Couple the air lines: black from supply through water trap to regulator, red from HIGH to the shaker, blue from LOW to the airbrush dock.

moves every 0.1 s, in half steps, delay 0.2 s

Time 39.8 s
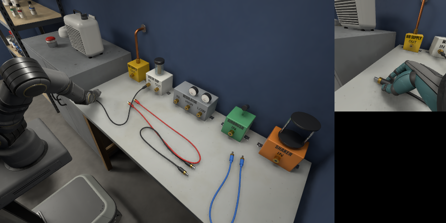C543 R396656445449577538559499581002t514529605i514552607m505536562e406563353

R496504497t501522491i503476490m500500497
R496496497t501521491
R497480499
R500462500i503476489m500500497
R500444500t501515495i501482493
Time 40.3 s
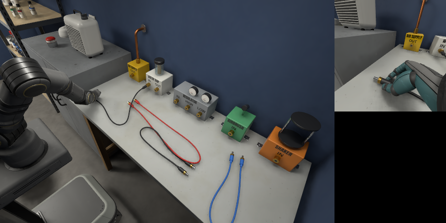C543 R396656445448577537559500581001t514530604i515551606m505536557e406563353

R500436500t502509497i501487495
R500442500t502511496m500500498
R502462499t502514495i503485494
Rt502517494i503483494m500501498
Rt502519493i503481493
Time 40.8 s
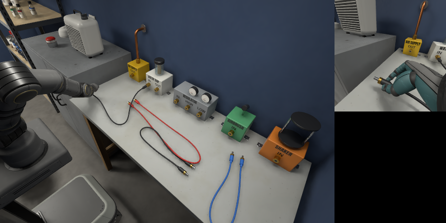C543 R396645445448577537558500581002t513528605i513550606m505537554e404562345

Rt502521491i502479491
Rt503523490i502477489
Ri499477489
Rt507521491
Ri503477490
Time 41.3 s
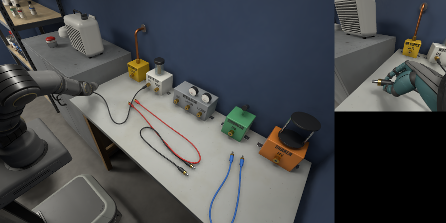C543 R396644445448577537558500581001t511530604i516550606m505538553e404563343

R503502501
hold
hold
hold
R510456493501510502500
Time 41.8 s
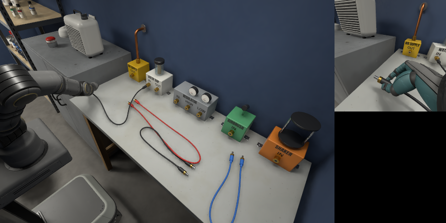C543 R396644445448577537558500581002t515529604i514550606m505537553e405563343

R519414484501522502500
R525384479501534502500t501522491
R526386480503540501500
R520410490502544499500
R514440497500546500500
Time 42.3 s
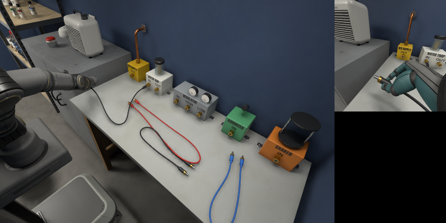C543 R399631443453577544568500573002t515529604i514550606m505537553e399560335

R509466504500544500500
R505482506501540502500
R504490509501536502500
R504494509501532502500
R504496509500530500500
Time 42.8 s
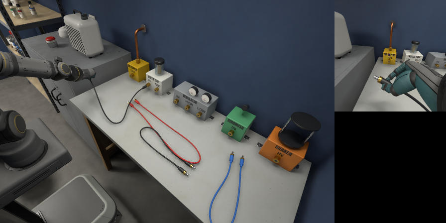C543 R402620443468576556587499550002t515529604i514550606m505537553e374549337

R506496508498528501500
R510498511500528500500
R513504516501528502500
R516510519502528504500
R519516524502528504500t501518493i502481492
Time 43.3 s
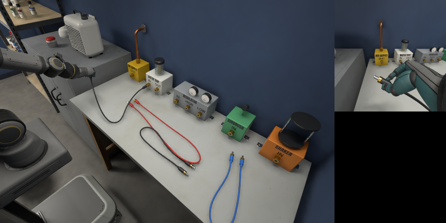C543 R403619445480576562595500530002t515529604i514550606m505537553e357547346

R523522529503528505500t501512496i501487495
R528530533503526505500t501511497i501488496
R530536537503526505500
R537544542502530508500t501513496i502487496
R544552552503538510500t501515494i503485494
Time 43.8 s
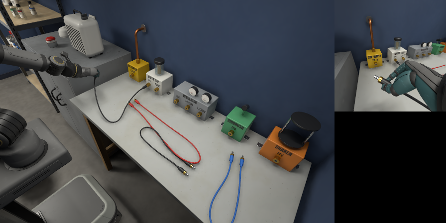C543 R408622451491574566599502511003t514529605i513551606m505537553e347549359

R553560561504544513500t501517493i503482493
R556566566504546513500t502519493i504480492e521548613
R556566566503546514500t502521492i504478491e535550606
R556564566503548514500t502522491i504477490e542554597
R556562566503548514500i501476489
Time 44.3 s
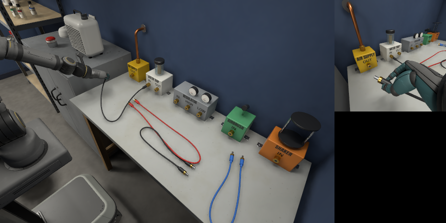C543 R417633463504572569598509484002t514530604i516551606m505537553e345556380

R556562566504546516500
R555558564503540514500i505477490
R553552561502530513500
R540536545502518508500
R524520526
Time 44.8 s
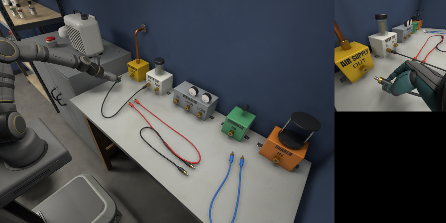C543 R429645476519572567587519455002t513530604i513551606m505537553e354568399

Rt503521491
Rt503515495i503484494
Rt502510497i502488496
hold
hold
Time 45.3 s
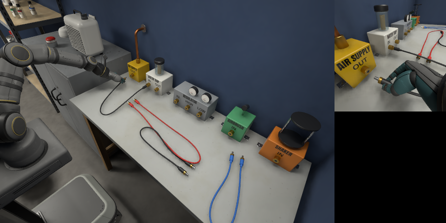C543 R433649481520572566584522450002t514529604i513551606m505537553e360575405

hold
R502496499
hold
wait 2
R513498507500506500500
R521500516500508500500
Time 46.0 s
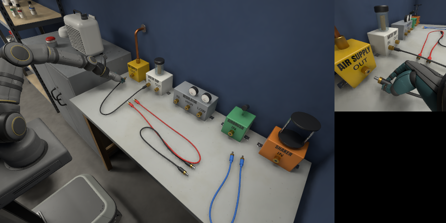C543 R433649481520572566584522450003t514529605i513551606m505537553e360575404

R527500522500508500500
R523502520500506500500
R516500514
hold
R504498503
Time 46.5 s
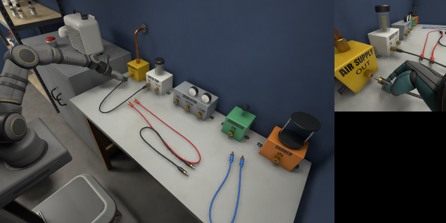C543 R436649484523572565582521447003t514529605i513551606m505537553e363578407

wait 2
R504500503504498498500
R505500506505496497500
R506500508
R507500505
R508500503
